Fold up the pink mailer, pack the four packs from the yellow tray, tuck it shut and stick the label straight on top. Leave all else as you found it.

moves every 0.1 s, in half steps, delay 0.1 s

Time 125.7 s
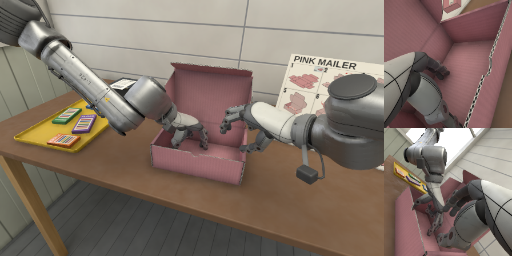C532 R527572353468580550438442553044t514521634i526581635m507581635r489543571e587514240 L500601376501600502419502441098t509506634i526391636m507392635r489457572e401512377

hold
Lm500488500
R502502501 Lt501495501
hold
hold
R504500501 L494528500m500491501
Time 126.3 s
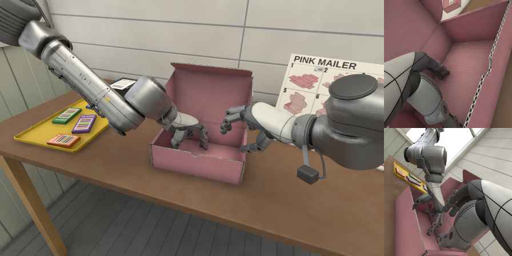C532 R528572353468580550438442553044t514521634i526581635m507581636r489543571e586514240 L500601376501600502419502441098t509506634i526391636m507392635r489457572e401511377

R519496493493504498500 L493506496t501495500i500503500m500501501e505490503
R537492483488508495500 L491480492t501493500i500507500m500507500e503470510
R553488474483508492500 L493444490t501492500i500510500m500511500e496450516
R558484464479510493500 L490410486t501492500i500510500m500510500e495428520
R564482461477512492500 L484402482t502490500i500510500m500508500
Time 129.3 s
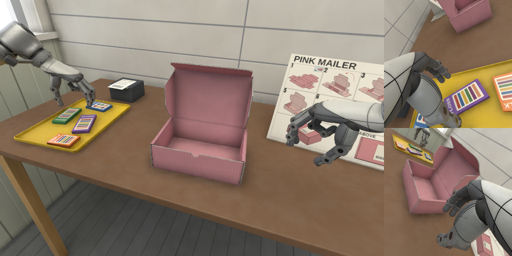C532 R561567337485597521445474579044t514521634i526581635m507581636r489543571e592480232 L399581416500600500401500484078t511496634i526402636m507402636r489457572e335470367

hold
hold
hold
hold
R497498497
hold
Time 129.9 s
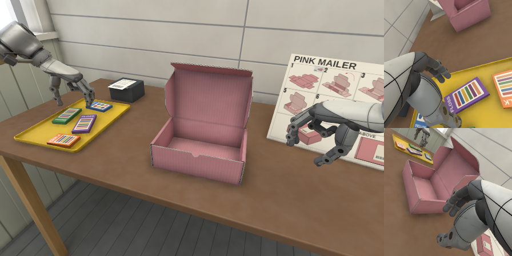C532 R561567337485597521445474579044t514521634i526581635m507581636r489543571e592480232 L399581416499600500401499484078t511496634i526402636m507402636r489457572e335470367

hold
hold
R499498498 L507520496i500499500
L515542496t500495500i500502500m500503499r500500499
L519554494t500499500i500500499m500501500r501500500
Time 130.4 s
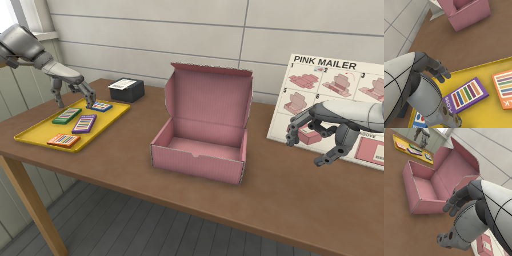C532 R561567336485597521445474579044t514521634i526581635m507581636r489543571e592480232 L400585416499600500401499484078t511496634i526401636m507402636r489457572e336471368

L519554494t500497500i500501500m500502500r500500499
L513544494t500502500m500499500r500500501
L505532496
L501528496
L499526498
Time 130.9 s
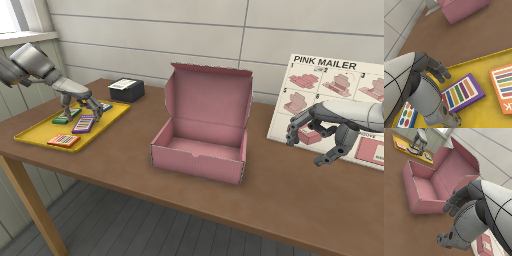C532 R561567336485597521445474579044t514521634i526581635m507581636r489543571e592480232 L404597415499600500401499484076t511495634i526403636m507403635r489457572e339482370

L498514501r500500499
L499504498
hold
Lt500499500m500502501
Lt501496500i500504500m500505501
Lm500505500
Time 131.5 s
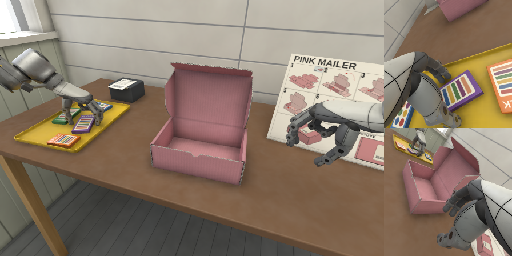C532 R561567336485597521445474579044t514521634i526581635m507581636r489543571e592480232 L404600415499600500401500484076t511495634i526403636m507403635r489457571e339486370

Lt501496500m500505500
Lt501496500i500504500m500505500
Lt501496500m500505500
Lt501496500i500504500m500505500
Lt501496500i500504500m500505500
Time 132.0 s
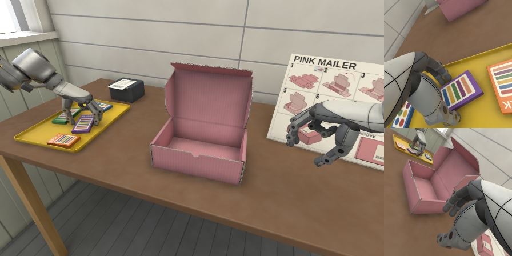C532 R561567336485597521445474579044t514521634i526581635m507581636r489543571e592480232 L404600415500600500401500484063t512489634i526409636m507410635r489457571e339486370

Lt501496500i500504500m500505500
Lt501496500i500505500m500505500
Lt501496500i500505500m500505500
Lt500501500i500505500m500499500
Li500505500m500499500
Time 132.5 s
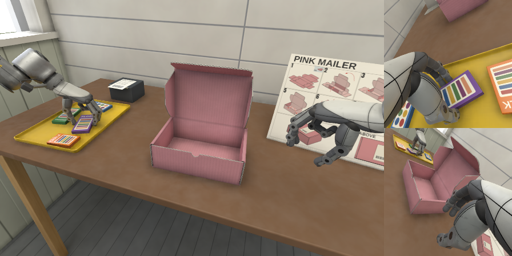C532 R561567336485597521445474579044t514521634i526581635m507581636r489543571e592480232 L404600415500600500401500484054t513485634i526414636m507415636r489457571e339486370

Lt500499500i500501500m500501500
Lt501491499i500503499m500505499r500500499
Lt501484498i499506499m500508498r500500497
Lt501479497i499510499m500510498r500500497
Lt501481497r500500497
L498498499t501481497i499511499m500511498r500500497
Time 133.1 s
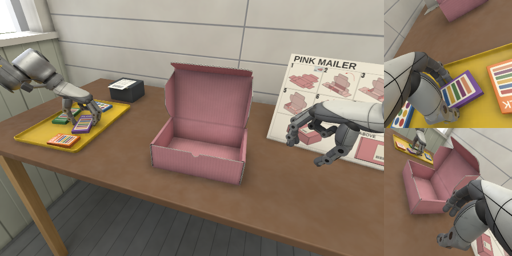C532 R561567336485597521445474579044t514521634i526581635m507581636r489543571e592480232 L404600415500600500401500484051t513483634i526416635m507416635r489457569e339486370

L498486499t501481497r500500497
L499472498t501481497r500500497
L499464498t501481497r500499497
L499466498t501480497r500499497
L501476498t501480497r500499497
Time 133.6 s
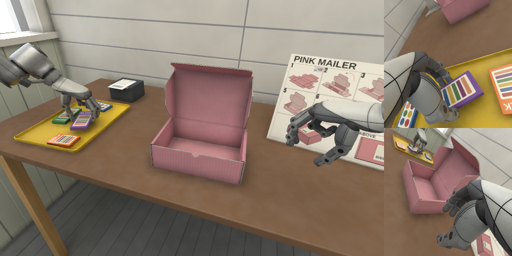C532 R561567337485597521445474579044t514521634i526581635m507581636r489543571e592480232 L404595415499600500401499484050t513483634i526417636m507417635r489456564e338482370

Lt501480497r500499498
Lt501480497
Lt501480497r500498499
Lt501480497
Lt501480497
L498498499t501480497
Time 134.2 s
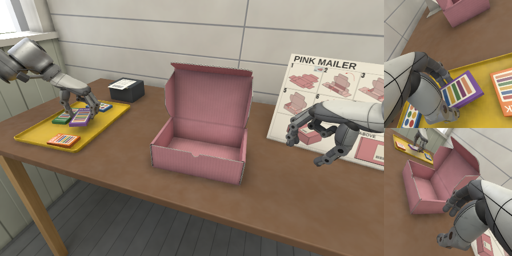C532 R561567337485597521445474579044t514521634i526581635m507581636r489543571e592480232 L404592415499600500401499484050t513484634i526417636m507417635r489453560e338479370

Lt501480497
Lt501480497
Lt501480497
L499496496t501480497
Lt501480497
L504488493t501480497
L514472484t501480497
L530456468500496500500t501480497
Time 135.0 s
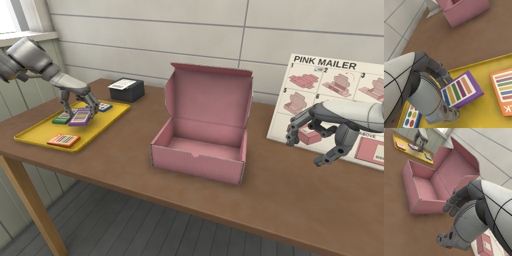C532 R561567336485597521445474579044t514521634i526581635m507581636r489543571e592480232 L404591415499600500401499484050t513484634i526417636m507417635r489453560e338478369

L549450453500488500500t501480497
L562458441500480500500t501480497
L572472432500470500500t501480497
L575482427499464498500t501480497
L575484427499464498500t501480497
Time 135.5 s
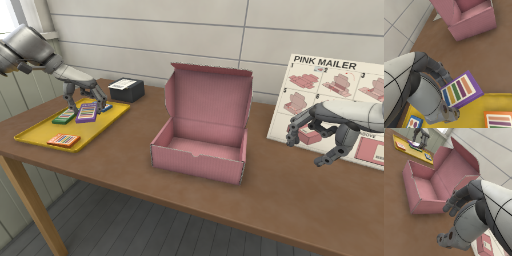C532 R561567336485597521445474579044t514521634i526581635m507581636r489543571e592480232 L418581402499600500405499469050t513484634i526417636m507417635r489453560e336472368

L575484427500464500500t501480497e521536517
L577484426502464499500t501480497e541540526
Re500496508 L577484426502464499500t501480497
L577486426500464500500t501480497
L580488431500464500500t501480497
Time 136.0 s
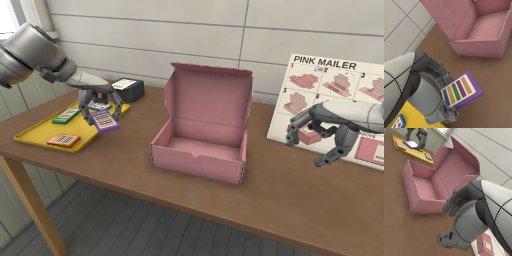C532 R561567336485597521445474579044t514521634i526581635m507581636r489543571e592479232 L439577382499600500422499438050t513484634i526417636m507417635r489453560e342483372

L584490436502464499500t501480497
L590492443502468499500t501480497e628552532
L594496452501470502500t501480497e641542526
L599498459501472502500t501480497e644538515
L600498465501472502500t501480497e640538501
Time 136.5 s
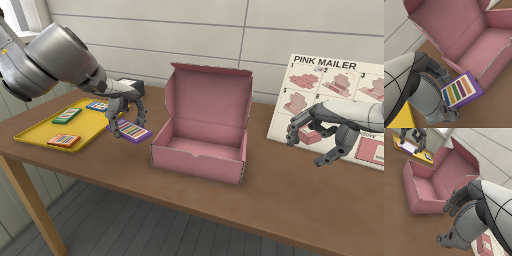C532 R561567336485597521445474579044t514521634i526581635m507581636r489543571e592479233 L463575366500600499446500416050t513484634i526417636m507417635r489453560e372497380

L601498469502474499500t501480497e638534489
L599500469502474499500t501480497e632530481
L599500482500476500500t501480497
L598500507502482499500t501480497
L589502535502488499500t501480497
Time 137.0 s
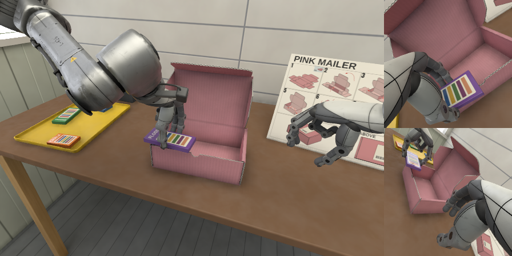C532 R562567336485597521445474579044t514521634i526581635m507581636r489543571e592479233 L491575358499600499469499405050t513484634i526417636m507417635r489453560e408506377

L575506560t501480497e554492485
L557518563t501480497e536498488
L537538548t501480497e523514487
L518556526t501480497e515530485
L505562511t501480497e508538483
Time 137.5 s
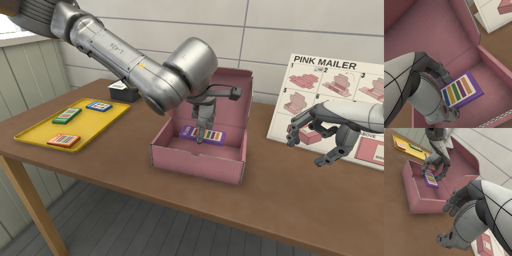C532 R562567336485597521445474579044t514521634i526581635m507581636r489543571e592479233 L511580370498600499475499403050t513484634i526417636m507417635r489453560e422507373

L497564505t501480497e503540482
L494562502t501480497e503538482
L494554502t501480497e504532484
L496540501t501480497
L496524499t501490499i500505499m500505499
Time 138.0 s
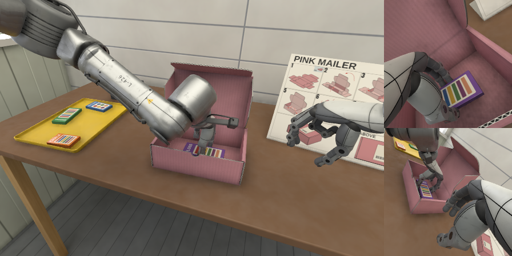C532 R561567336485597521445474579044t514521634i526581635m507581636r489543571e592479233 L512597372499600500474500403050t513484634i526417636m507417635r489453560e423517368

L496510499t500501500i500501500m500501500
Li500499500m500499500
hold
Lt500499500i500498500m500498500
Lt500500499i500498500m500498500
Lt499504500i500493500m500494500
Lt499507500i500488500m500489500r500502505
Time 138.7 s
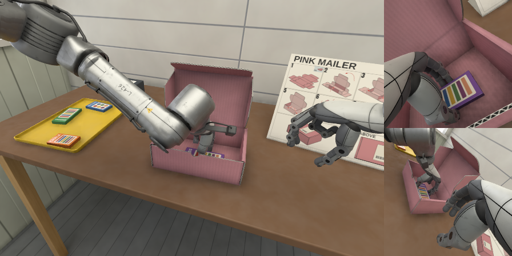C532 R561567336485597521445474579044t514521634i526581635m507581636r489543571e592479233 L512600372500600500474500403054t512487634i526416635m507415635r489453560e423519367

Lt499508500i499485499m500487500r500503507
Lt499504500i499488499m500489500r500503507
Lt500501500i500496500m499492500r500501506
Lt500499500i500503500
Lr500500503
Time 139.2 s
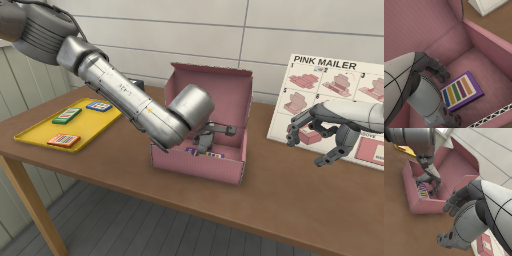C532 R561567336485597521445474579044t514521634i526581635m507581636r489543571e592479233 L512600372500600500474500403076t511494634i525400635m507402635r489457568e423519367

Li500504500m500499500
Lm500500501
Lm500501501
Lm500502501
Lm500502500
Lm500503500
Lm500504500
hold
Lm500504500
Lm500504500
L501486496t501496500i500505500
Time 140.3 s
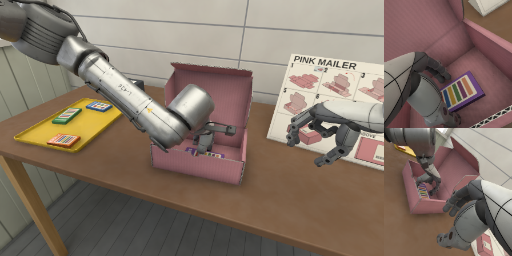C532 R561567336485597521445474579044t514521634i526581635m507581636r489543571e592479233 L511600372500600501474500403072t511493634i525406635m507403635r489457571e423519367

L507464496t501495500m500505500
L515436496t500499500i500501500m500501500e515464510
L521412492t500494500i500503500m500503500r500500499e520450513
L511406480t500499500i500501500m500501500r500500501e514452513
L488418460t500497500i500502500r500500501e502460514
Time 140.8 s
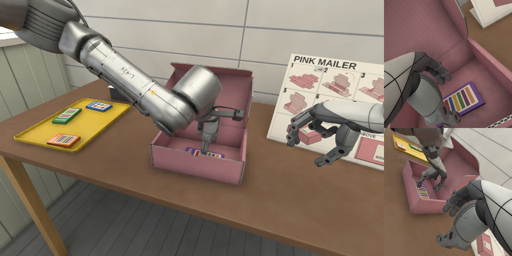C532 R561567336485597521445474579044t514521634i526581635m507581636r489543571e592479233 L515588371500600500474500403064t512489634i525409635m507408635r489457571e425512370

L461444443t500501500m500502500
L435472433
L417488443501506502500r500500499
L402496472499512502500e430496524
L394500501498516501500e405482531
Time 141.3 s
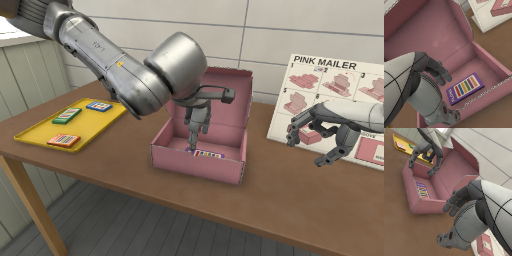C532 R561567336485597521445474579044t514521634i526581635m507581636r489543571e592479233 L503575357500600501472501404061t512488634i525411635m506411635r489457572e418508374

L391502519498520501500t500499500e390476530
L391502527499522502500e380474524
L394500528499522502500e378468516
L394498530498522501500e371466506
L395500532498522501500e368462496
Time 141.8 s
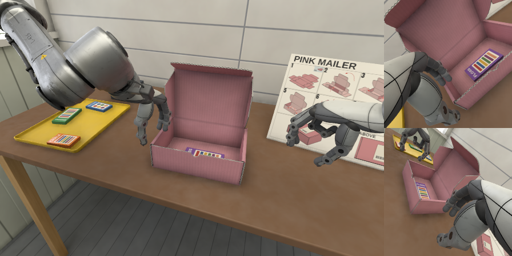C532 R561567336485597521445474579044t514521634i526581635m507581636r489543571e592479233 L477575361500600501457501410060t512487634i525411635m506411635r489457571e388501381

L396502536498524501500e369458486
L400502543500526500500e373452476
L404504548500528500500e376450467
L406504556500530500500e386448460
L409506559498532501500e402446457
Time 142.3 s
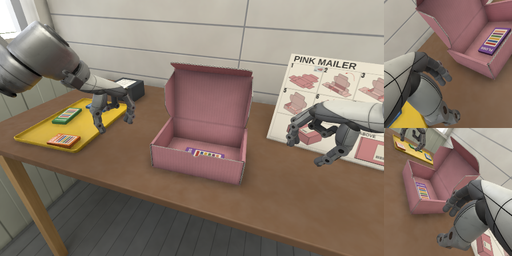C532 R561567336485597521445474579044t514521634i526581635m507581636r489543571e592479233 L448575373500600501435500424060t512487634i525411635m506411635r489457571e352489376

L409506561498532501500e419446459
L410506563499532498500
L412506565499532498500
L412506565498532501500
L412506565500532500500
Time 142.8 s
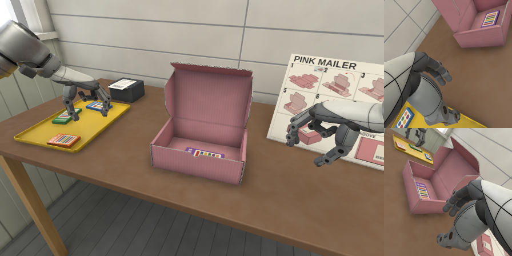C532 R561567336485597521445474579044t514521634i526581635m507581636r489543571e592479233 L423577390500600500415500448060t512487634i525411635m507411635r489457571e330476364

L412506563500532500500
L412506563498532501500
L414506562498532501500e518480512
L414506562500532500500
L413508560500530500500e509522510
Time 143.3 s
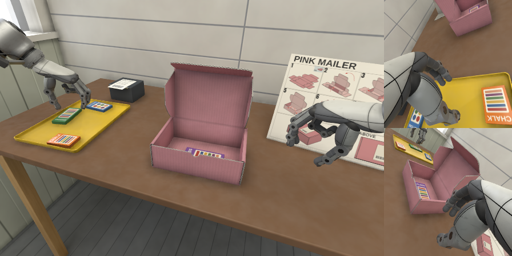C532 R561567336485597521445474579044t514521634i526581635m507581636r489543571e592479233 L399579408500600500403500477060t512487634i525411635m506411635r489457571e329467362

L417506559500530500500e510538512
L422506554499530502500e515548516
L430506547499526502500
L451504533499518502500
L479500514
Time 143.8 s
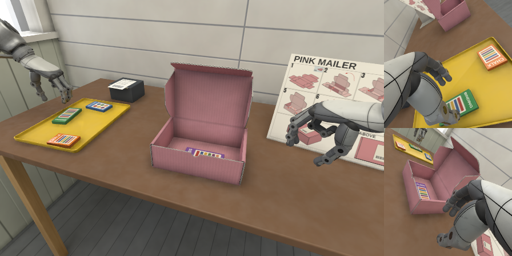C532 R561567336485597521445474579044t514521634i526581635m507581636r489543571e592479233 L379581422500600500400500503060t512487634i525411635m507411635r489457571e331476365

L496498501
hold
hold
hold
L512520497t500502500i500498500m500498500
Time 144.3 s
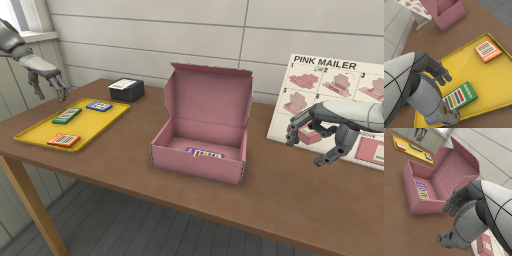C532 R561567336485597521445474579044t514521634i526581635m507581636r489543571e592479233 L374581425499600500400499509060t512487634i525411635m507411635r489457571e333478366

L524542495501500498500t499504500i500496500m500496500
L527552494501498498500m500497500
L528552496
L519544494
L509536495
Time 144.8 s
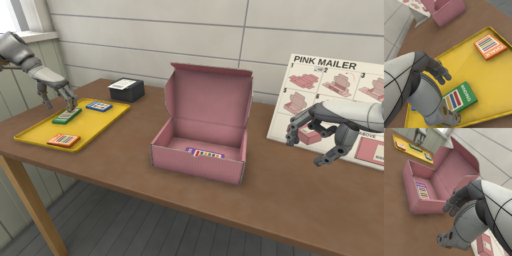C532 R561567337485597521445474579044t514521634i526581635m507581636r489543571e592479233 L380592425500600500400500508067t512491634i525407635m507408635r489457571e336486368

L501530498
L499526498
L499516498
hold
hold
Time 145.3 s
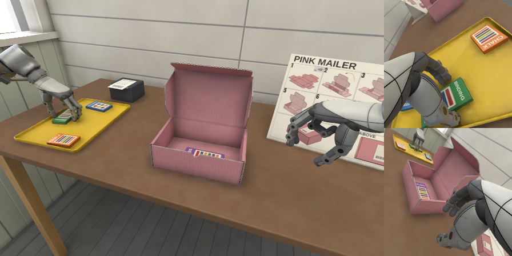C532 R561567336485597521445474579044t514521634i526581635m507581636r489543571e592479233 L381600425500600500400500508067t512491634i525407635m507408635r489457571e338492369

Lt500497500i500502500m500501500
Lt501494500i500506500m500505500
hold
Lt501495500i500505500
Lt501495500i500505500m500505500
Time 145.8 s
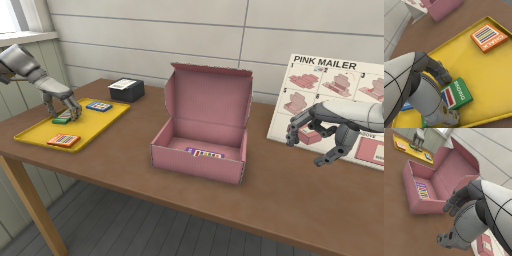C532 R561567336485597521445474579044t514521634i526581635m507581636r489543571e592479233 L381600425500600500400500508060t512488634i525412635m507411635r489457571e338492369

hold
Lt501496500i500505500m500504500
Lt501496500i500505500m500504500
Lt501496500m500504500
Lt500501500i500505500m500504500
Lt500496500i500501500m500501500
Lt501488499i499504500m500503499r500500498
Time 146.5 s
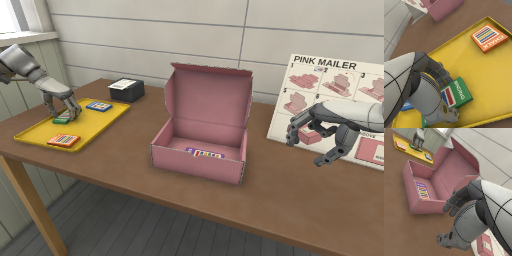C532 R561567336485597521445474579044t514521634i526581635m507581636r489543571e592479233 L381600425500600500400500508050t513485634i526419635m507419635r489457571e338492369

Lt502480497i499507499m500506498r500500497
Lt501480497i499508499m500508498r500500497
Lt501481497i499511498m500510498r500500497
Lt501481497r500500497
L499498498t501481497r500500497
L499486498t501481497r500499497
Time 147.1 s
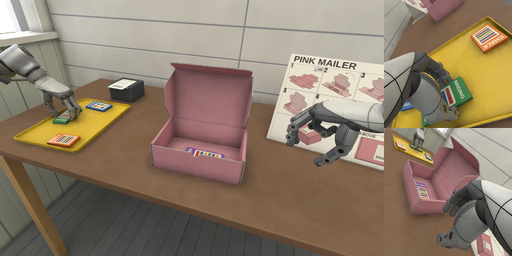C532 R561567336485597521445474579044t514521634i526581635m507581636r489543571e592479233 L381600425500600500400500508046t513482634i525419635m507419635r489457566e338492369

L498472499t501481497r500499497
L499464498t501481496r500499497
L499464496t501481496r500499497
L499476498t501481496
Lt501481497r500499499
